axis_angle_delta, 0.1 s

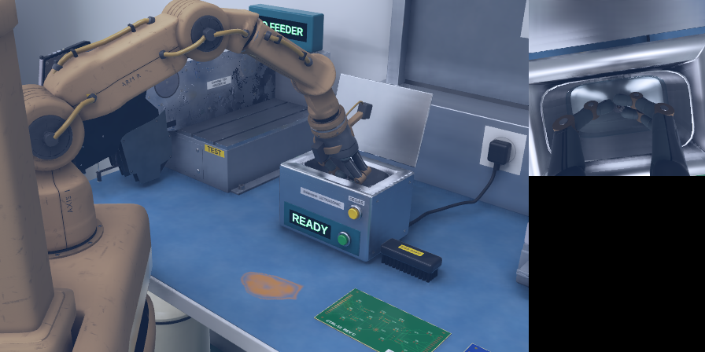R 325 -424 974, 27 -33 -91, -77 -64 0, 3, tips 0 -11 109, 10 3 108, -10 11 109. Camera -677 -239 1436, 91 -4 -41, -4 -100 0

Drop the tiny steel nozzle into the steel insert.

position: 0.0 0.0 0.0; gripper: 0.3; thumb: 0.0 0.0 -0.1; index: 0.0 0.1 0.0; middle: 0.0 0.1 0.0
